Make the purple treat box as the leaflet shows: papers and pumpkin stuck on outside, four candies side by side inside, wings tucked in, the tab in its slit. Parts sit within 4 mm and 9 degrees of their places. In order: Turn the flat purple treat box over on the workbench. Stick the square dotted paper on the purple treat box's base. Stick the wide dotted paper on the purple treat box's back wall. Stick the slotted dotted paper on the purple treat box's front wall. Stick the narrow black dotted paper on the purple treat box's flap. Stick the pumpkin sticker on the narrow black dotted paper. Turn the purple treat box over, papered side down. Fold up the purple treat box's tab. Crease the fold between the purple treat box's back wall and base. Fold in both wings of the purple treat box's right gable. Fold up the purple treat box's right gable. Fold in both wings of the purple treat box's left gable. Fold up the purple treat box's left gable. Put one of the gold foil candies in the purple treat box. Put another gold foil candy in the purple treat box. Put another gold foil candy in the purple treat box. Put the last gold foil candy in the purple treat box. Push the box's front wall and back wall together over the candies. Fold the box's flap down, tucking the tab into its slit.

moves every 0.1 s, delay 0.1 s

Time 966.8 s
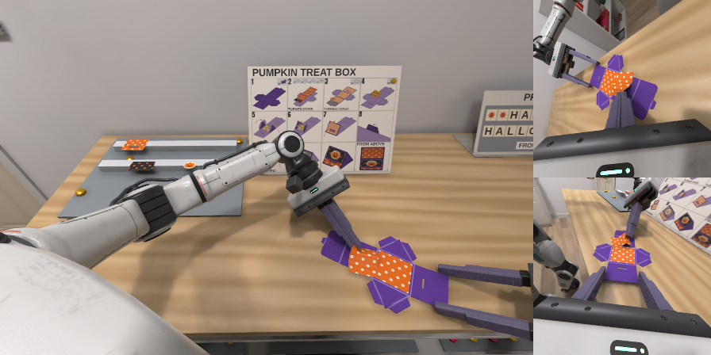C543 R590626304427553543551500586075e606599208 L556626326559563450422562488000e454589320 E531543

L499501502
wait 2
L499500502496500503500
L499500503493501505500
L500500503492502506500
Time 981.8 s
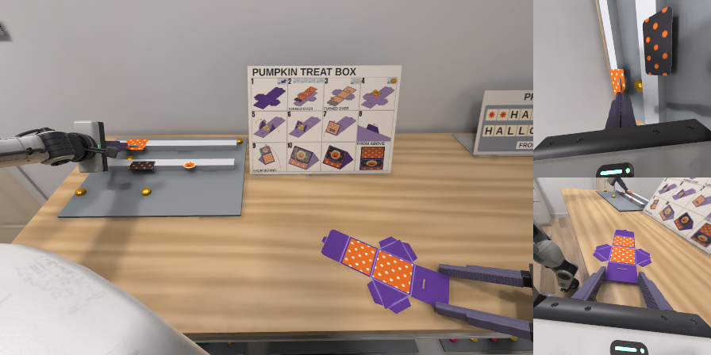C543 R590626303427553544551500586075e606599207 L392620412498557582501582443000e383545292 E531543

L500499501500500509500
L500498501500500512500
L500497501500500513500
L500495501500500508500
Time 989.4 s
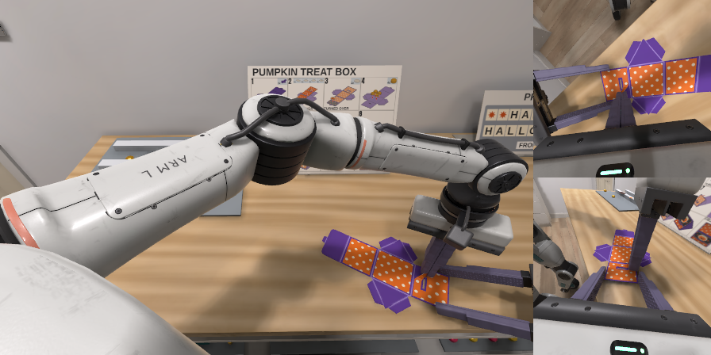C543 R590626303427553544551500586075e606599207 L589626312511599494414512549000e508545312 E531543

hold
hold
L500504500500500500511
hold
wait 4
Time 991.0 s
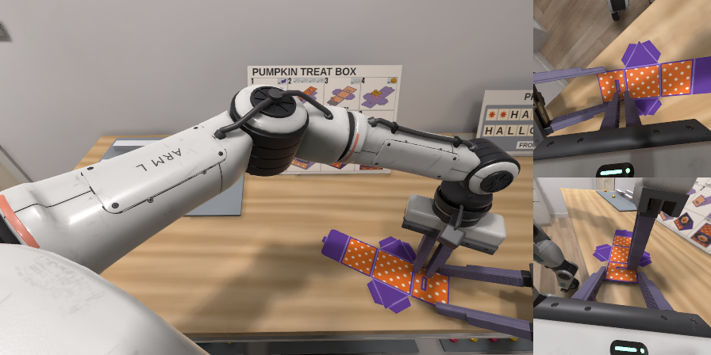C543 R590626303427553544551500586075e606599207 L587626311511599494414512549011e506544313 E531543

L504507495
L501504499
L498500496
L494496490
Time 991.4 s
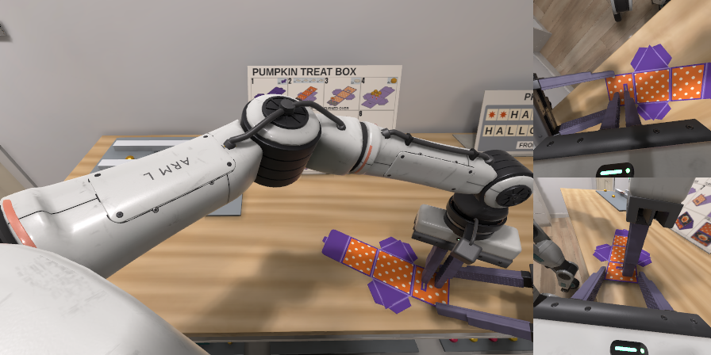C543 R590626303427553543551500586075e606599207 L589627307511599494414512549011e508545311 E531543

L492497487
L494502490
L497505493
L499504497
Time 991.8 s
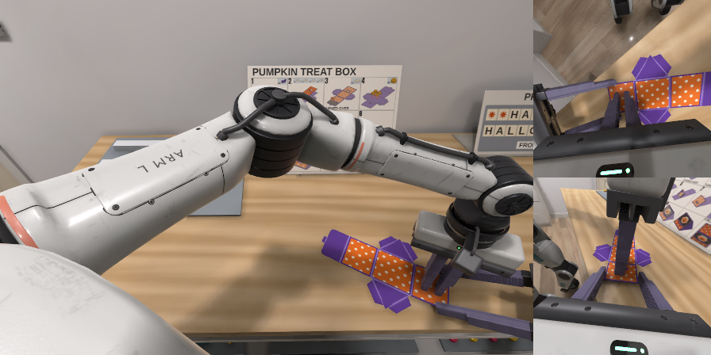C543 R590626303427553543551500586075e606599207 L587627303511599494414512549011e506544313 E531543

hold
hold
L493486502500498500509
L484473508501496498500e482476517
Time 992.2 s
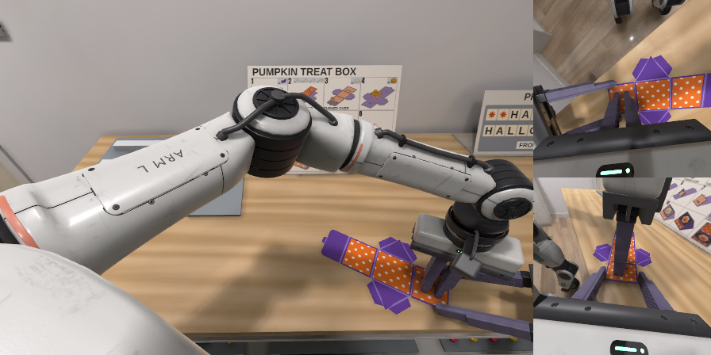C543 R590626303427553544551500586075e606599207 L585625302511599494413512548011e505542314 E531543

L472474519503491495500
L459484525504486494500
L454489529504484493500
L453491529503484493500e446480523
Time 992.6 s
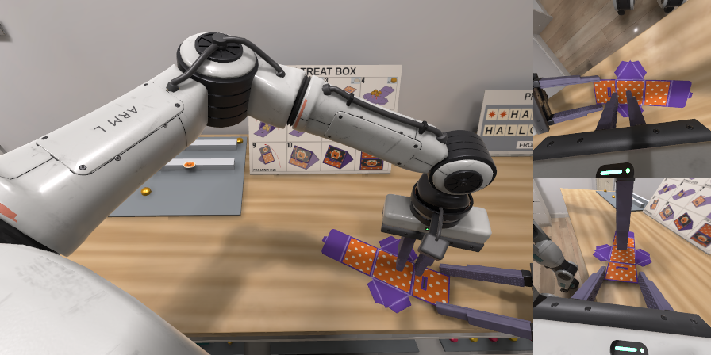C543 R590626303427553544551500586075e606599207 L570617312520598503407518532020e485531327 E531543

L453491528503483493500
L453490527504483493500
L453491528504484494500
L452492528504485494500
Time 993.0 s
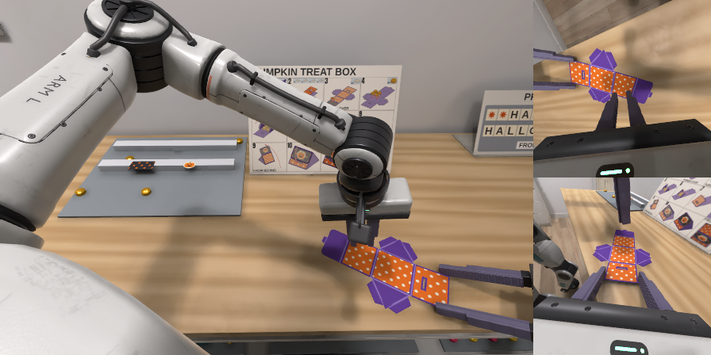C543 R590626303427553544551500586075e606599207 L552613323529595514405527513020e467526332 E531543

L451493527504485494500e445495500
L451494526504485494500
L451495525503486495500
L449496525503487495500
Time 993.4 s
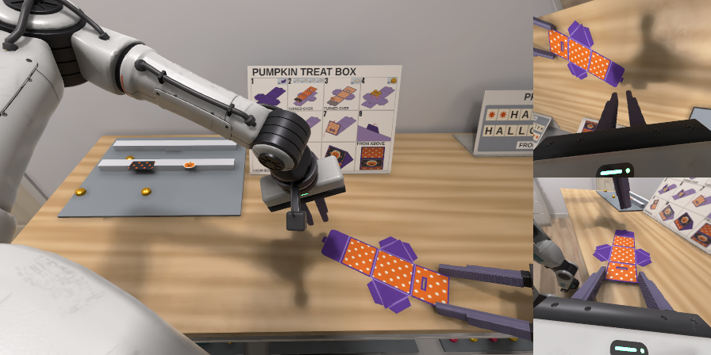C543 R590626303427553544551500586075e606599207 L528610336534590527408537491020e435525332 E531543

L449496524503487495500e442509482
L449497523503487495500e444511477
L450498521504487496500
L451499521504487495500
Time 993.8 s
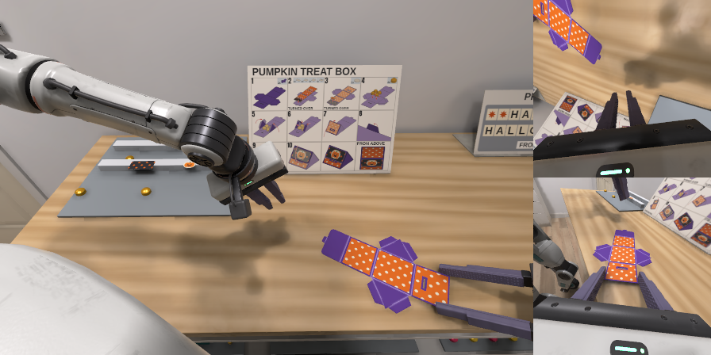C543 R590626303427553544551500586075e606599207 L506608346535585538414546476020e409531322 E531543

L453500519504485494500
L455500518504483494500
L455500518504483493500
L454500518504483493500
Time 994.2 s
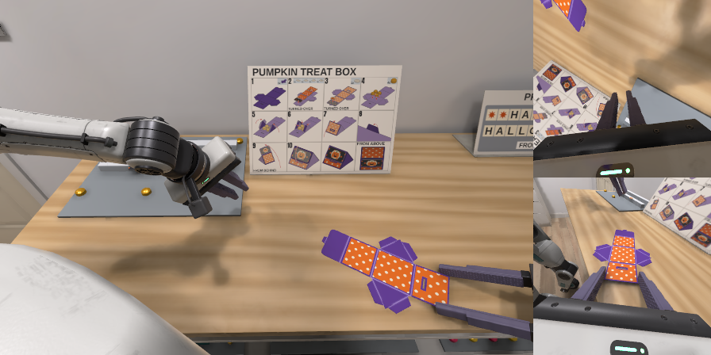C543 R590626303427553544551500586075e606599207 L485608354533579551428556460020e390541305 E531543

L452501518504482493500
L452501518505482493500
L451501518505483493500
L449501518504483493500
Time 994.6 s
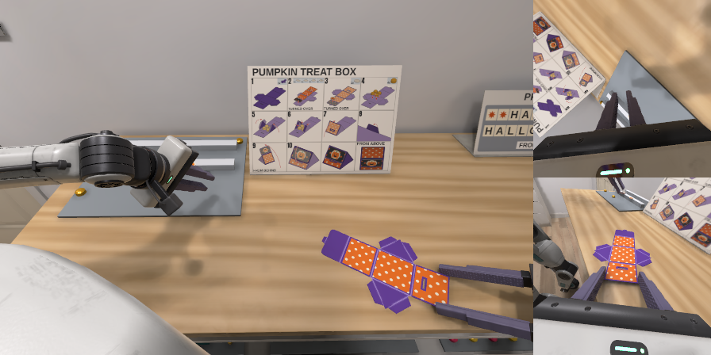C543 R590626303427553544551500586075e606599207 L467609360527573563444565449020e382547291 E531543

L447502518504482493500e489513460
L447502518505482493500e492514462
L446502518505483493500e495513465
L445503518504483493500e497512469
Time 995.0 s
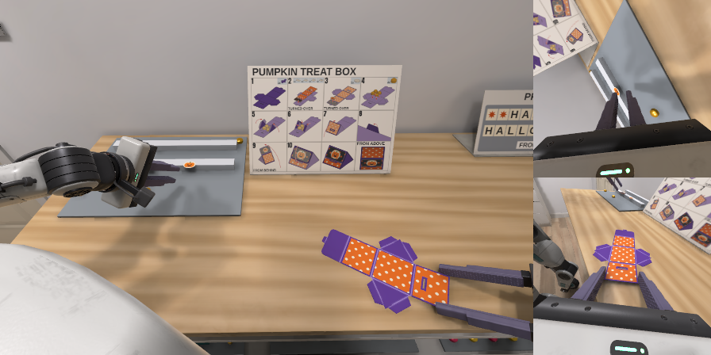C543 R590626303427553544551500586075e606599207 L444609368517566573467574441020e376552272 E531543

L444503518504483493500
L445503518504483493500
L445503518504483493500
L449502517505485493500
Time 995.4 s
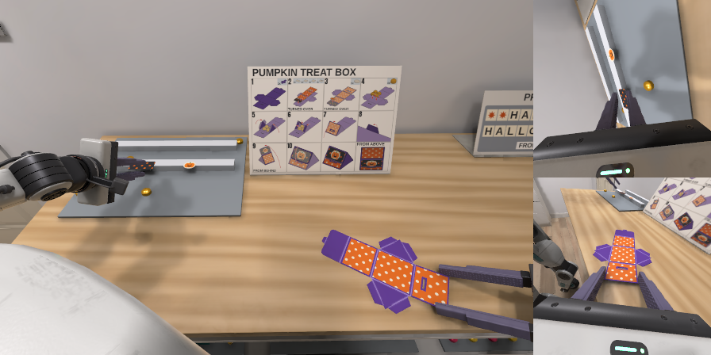C543 R590626303427553544551500586075e606599207 L417611377503560580493580440020e376558260 E531543

L468502510503491496500
hold
L499499500
hold
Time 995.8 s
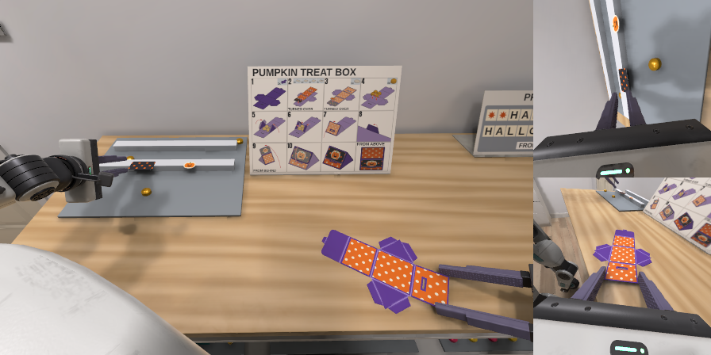C543 R590626303427553544551500586075e606599207 L408612380499558582501582442020e376560258 E531543

hold
hold
L498512508
L495522515
L496522518
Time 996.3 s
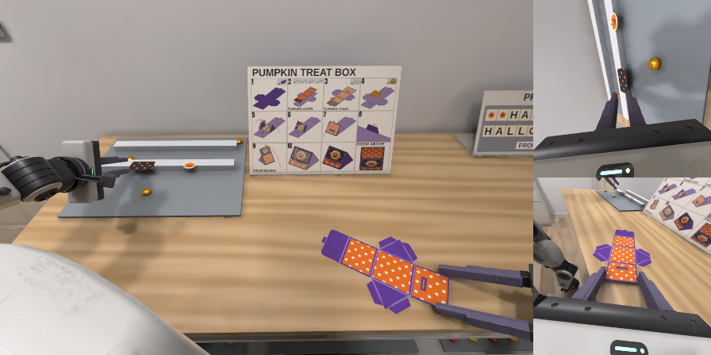C543 R590626303427553544551500586075e606599207 L407616383499558582501582442020e377561261 E531543

L499515516
L500508510
hold
hold
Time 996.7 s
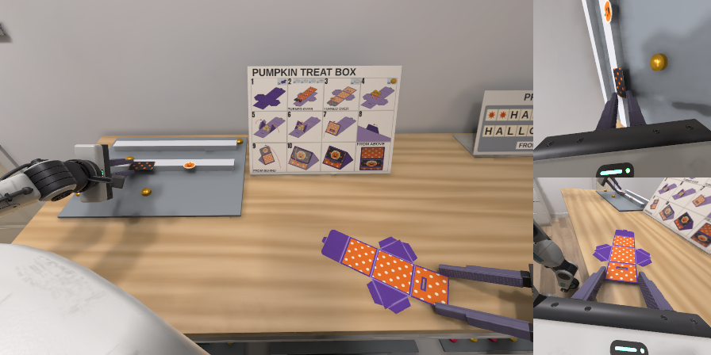C543 R590626303427553544551500586075e606599207 L407621388499558582501582442020e378562266 E531543

hold
L500501500500499500480
hold
hold
hold
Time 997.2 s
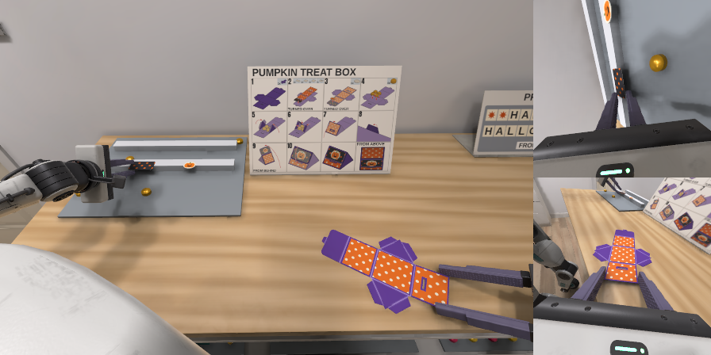C543 R590626303427553544551500586075e606599207 L407621388498558582501582442016e378563266 E531543

hold
L500501500500500501500
L500500500500500504500
L500500500500500509500
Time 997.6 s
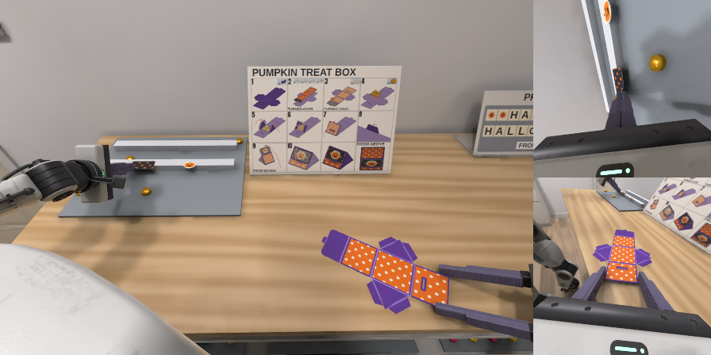C543 R590626303427553544551500586075e606599207 L407620387497557582499582443000e378563267 E531543

L500499500499500512500
L500498500499499512500
L500496500500499508500
L500492500500500501500e500501499
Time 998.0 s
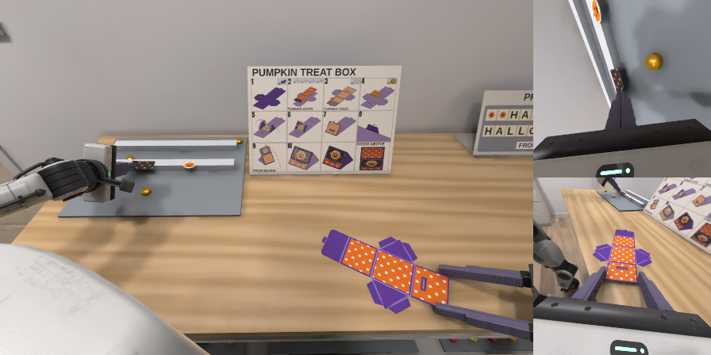C543 R590626303427553544551500586075e606599207 L407620387489557582487581442000e378562269 E531543

L500483500500500492500
L499479500501500486500
L499486500501500490500
hold
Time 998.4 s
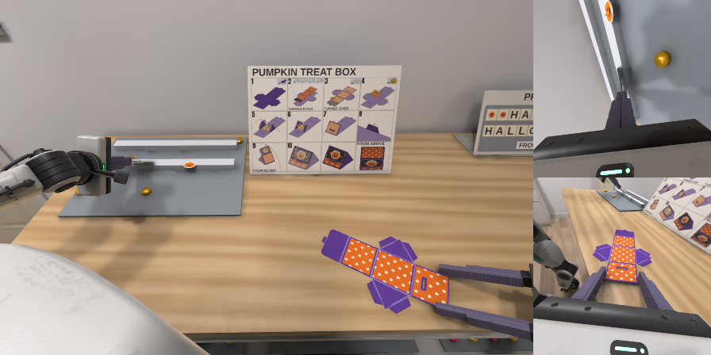C543 R590626303427553544551500586075e606599207 L407613387495557582496582443000e377561266 E531543

L501499501
hold
L503499499500501500500
L519498493499508500500
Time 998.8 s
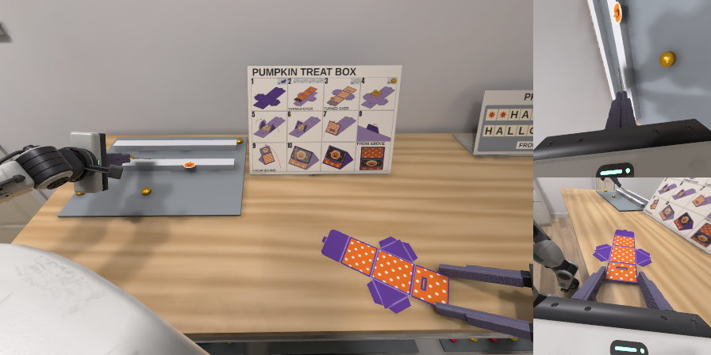C543 R590626303427553544551500586075e606599207 L407612388495557582497582443000e377561266 E531543

L536497486499515501500
L543496484499518502500
L544496484498519501500
L544497484498520501500
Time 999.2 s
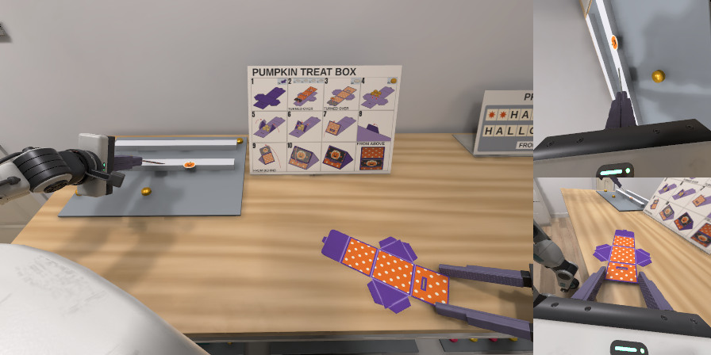C543 R590626303427553544551500586075e606599207 L420611383509558581485581443000e376557265 E531543

L544497484499519501500
L543497484499519501500e499485508
L542498484498519501500e500484512
L541498485498519501500e501482516
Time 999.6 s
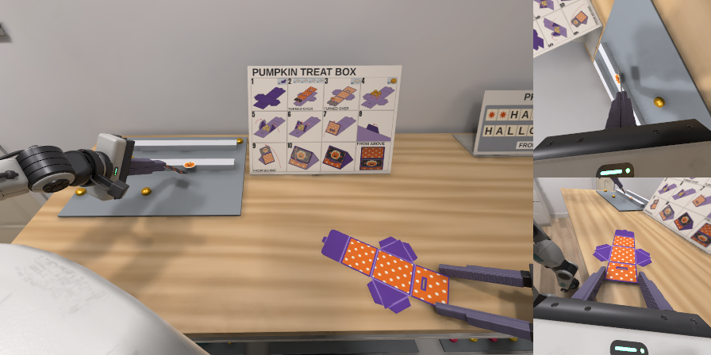C543 R590626303427553544551500586075e606599207 L439610376531560574467579448000e375550267 E531543

L541499485498519501500e502483519
L540499485498520501500
L539499485499520501500
L538499486499519501500
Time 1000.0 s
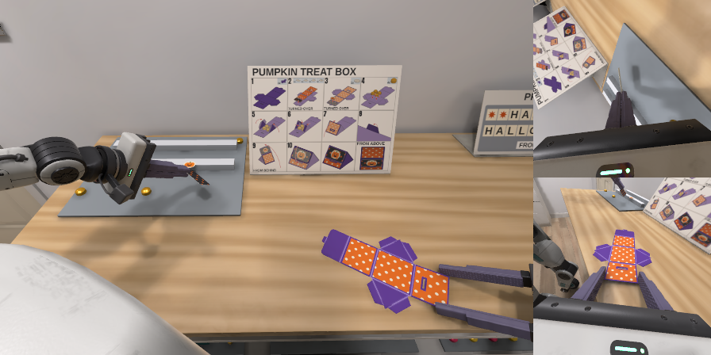C543 R590626303427553544551500586075e606599207 L459609368551563558451577460000e377541277 E531543

L538499486498519502500
L542500484498519502500
L548500482499519501500
L551501481499519501500
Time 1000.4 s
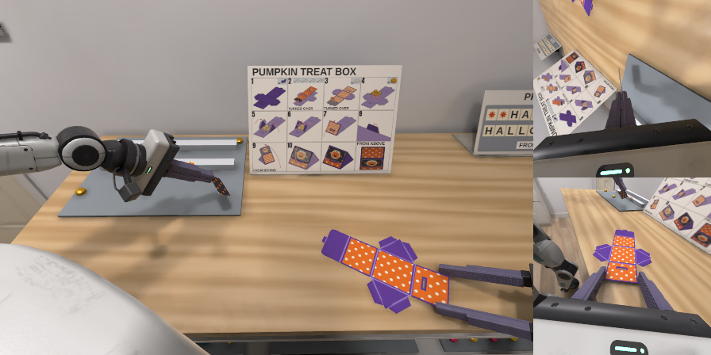C543 R590626303427553544551500586075e606599207 L476609362564566540439575474000e381541289 E531543

L552502480498519501500
L552502481498519501500
L551503481499519501500
L548503482499519501500e530505538
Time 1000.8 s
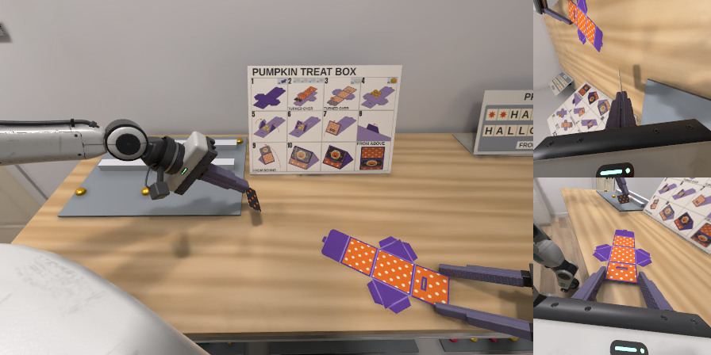C543 R590626303427553544551500586075e606599207 L499609353571568519433573491000e391544305 E531543

L546504482498519501500e534502537
L545505483498519501500
L544506483499519502500
L544505483499518502500
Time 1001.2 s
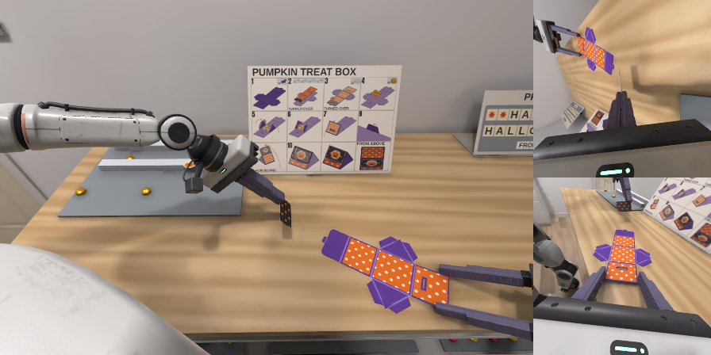C543 R590626303427553544551500586075e606599207 L519612346572569496431572509000e407546321 E531543

L544505484499518501500
L544505484499519501500
L543507484499518501500
L537510486499515501500e547509514
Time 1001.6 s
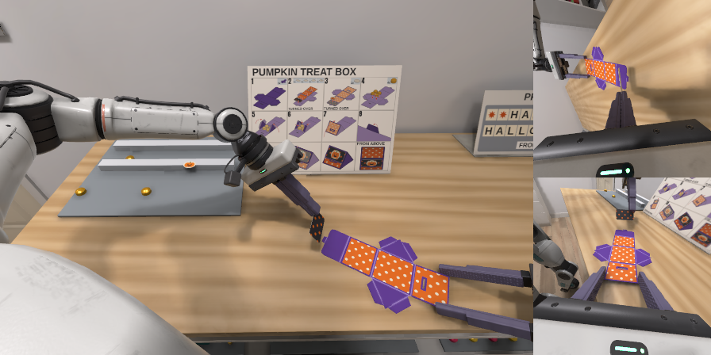C543 R590626303427553544551500586075e606599207 L539614338566571475435571527000e428550331 E531543

L528514489499511501500e540509509
L515515495501506503500e527505505
L503516499504502506500e515497503
L499511501507500511500
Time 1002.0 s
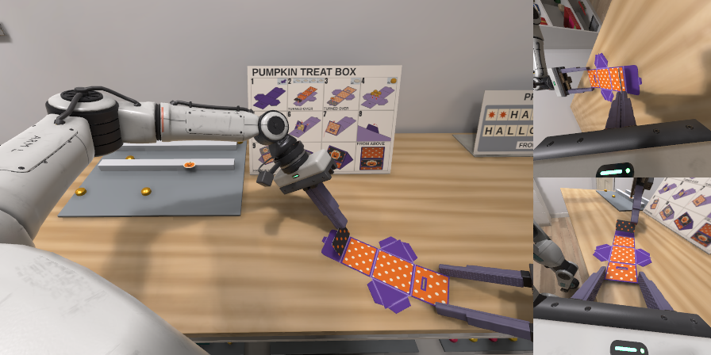C543 R590626303427553544551500586075e606599207 L549620335559573466437568536000e441552334 E531543

L499505501509500515500
L499503501510500516500
L498503501510499517500
L498503501510499517500
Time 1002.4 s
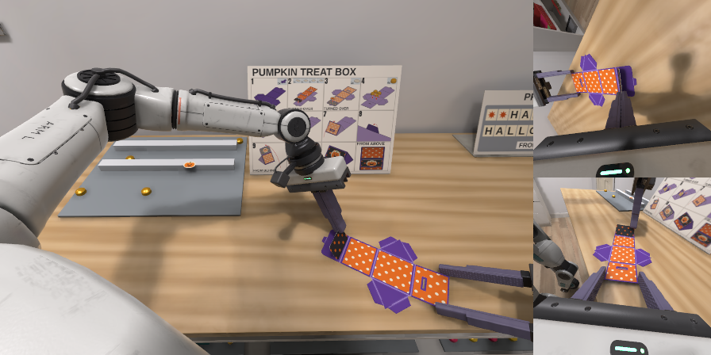C543 R590626303427553544551500586075e606599207 L548623335541588476424548544000e451543335 E531543

L499503502510500517500
L499504501509500517500
L499504501509500516500e539482493
L499505500510500516500e540486491
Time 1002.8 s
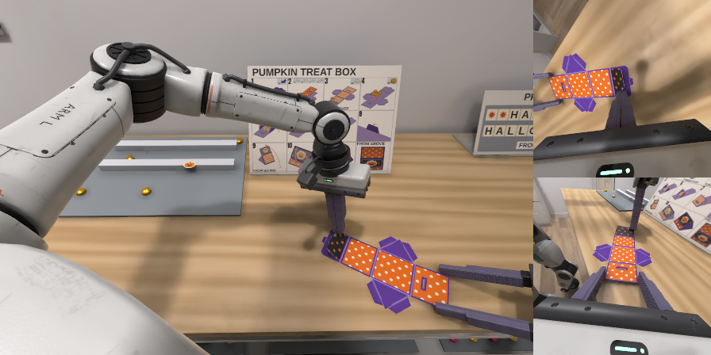C543 R590626303427553544551500586075e606600207 L548624335518598489415521549000e466535334 E531543

L500504500510500516500e538491489
L500503500506500510500
hold
hold
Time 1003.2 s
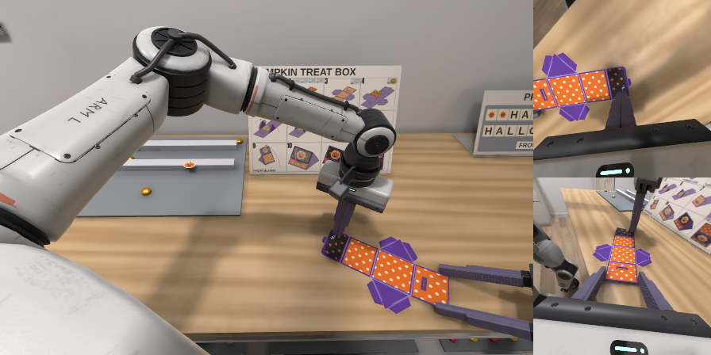C543 R590626303427553544551500586075e606599207 L548626336500600500413499550000e477533331 E531543

hold
hold
L500504499
L499507499
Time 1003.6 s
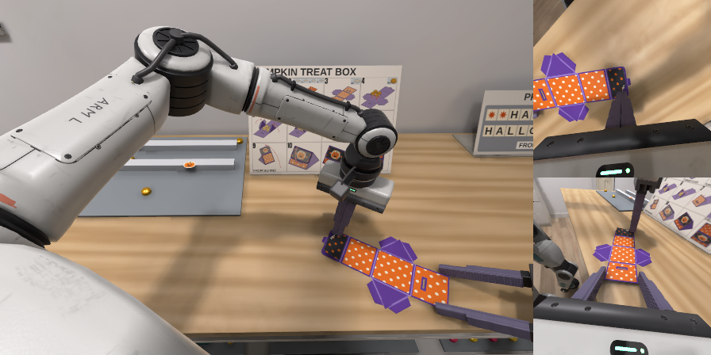C543 R590626303427553544551500586075e606599207 L548626336500600500413500550000e477533331 E531543

L499506500
hold
hold
hold
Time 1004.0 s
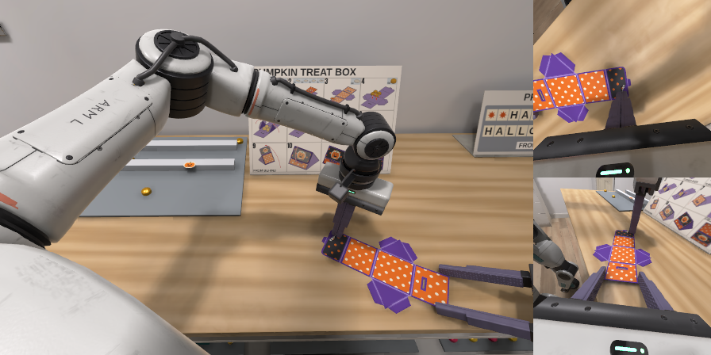C543 R590626303427553544551500586075e606599207 L548627336500600500413500550000e477534331 E531543

hold
L499503500500500500510
L499503500500500500508
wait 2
L498500501
L493498504
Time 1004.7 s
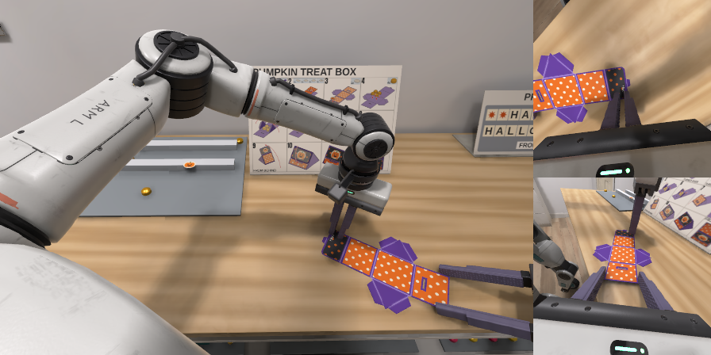C543 R590626303427553543551500586075e606599207 L547627336500600500413500550010e477534331 E531543

L492497505
hold
L501499495
L506500484
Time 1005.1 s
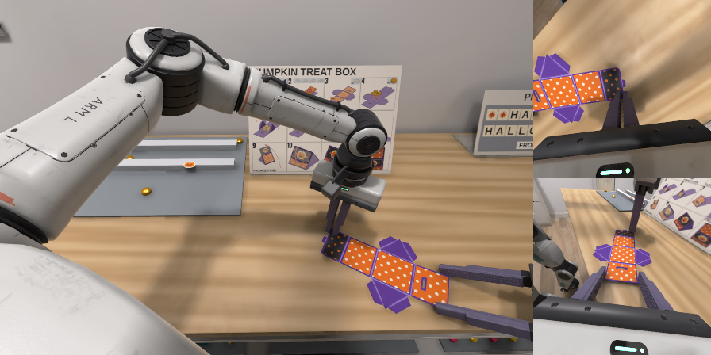C543 R590626303427553544551500586075e606599207 L545627337500600500413500550006e474533331 E531543

L507503482
L505507490
L502508497
L500505500
